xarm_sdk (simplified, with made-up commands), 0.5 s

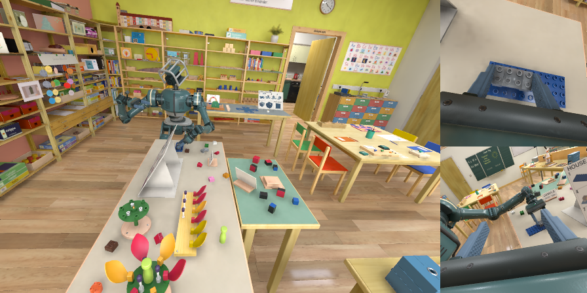R 392 -190 299, 21 97 -10, 97 -23 -13, 90. L 553 91 36, 1 -74 -68, -100 -1 0, 62. Base. Camera 1898 261 695, -89 11 -44, 8 99 9
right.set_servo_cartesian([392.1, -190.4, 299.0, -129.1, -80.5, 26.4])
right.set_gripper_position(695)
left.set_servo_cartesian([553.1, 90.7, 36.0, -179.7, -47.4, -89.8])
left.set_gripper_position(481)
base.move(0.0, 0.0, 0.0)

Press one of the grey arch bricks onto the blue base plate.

right.set_servo_cartesian([391.9, -190.4, 299.1, -129.2, -80.5, 26.4])
left.set_servo_cartesian([553.2, 90.7, 23.2, -179.8, -47.0, -89.7])
left.set_gripper_position(404)
